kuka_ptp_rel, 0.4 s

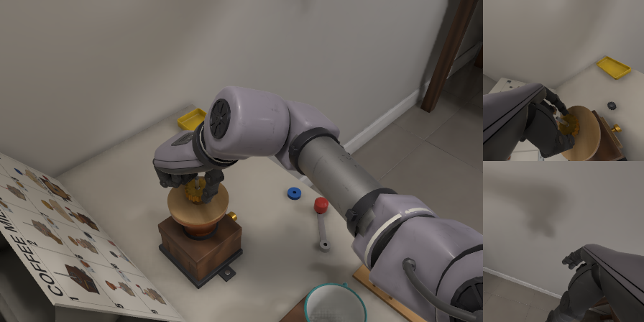R joints -43 117 121 20 -28 99, 487 -386 1169, 0 0 -100, 100 0 0, 96, tips 15 -12 123, 26 105 124, 5 106 125, -16 106 122, -40 102 103. L joints -26 28 109 3 -50 38, 348 431 935, -1 1 -100, -94 -33 0, 19, tips 13 -23 124, 22 -69 126, 5 -45 63, -12 -42 56, -28 -40 51. Torso joints 725. Base. Camera -80 621 1455, 60 -38 -70, -52 -85 2

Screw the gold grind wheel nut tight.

L: PTP_REL {A1 -1.27, A2 10.02, A3 -0.39, A4 25.56, A5 7.90, A6 -29.13}
L: GRIP(3.4)
